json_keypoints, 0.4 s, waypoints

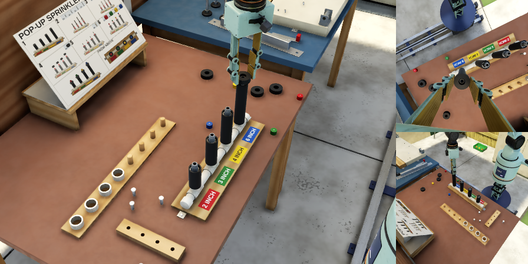R 668 -255 259, 0 0 -100, 55 83 0, 49. Camera 252 834 1109, 34 -64 -69, -88 -47 0
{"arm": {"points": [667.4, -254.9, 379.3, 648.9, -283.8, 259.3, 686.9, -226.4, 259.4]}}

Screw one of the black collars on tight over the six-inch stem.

{"arm": {"points": [667.3, -254.9, 371.0, 650.4, -281.4, 250.9, 685.2, -228.9, 251.0]}}
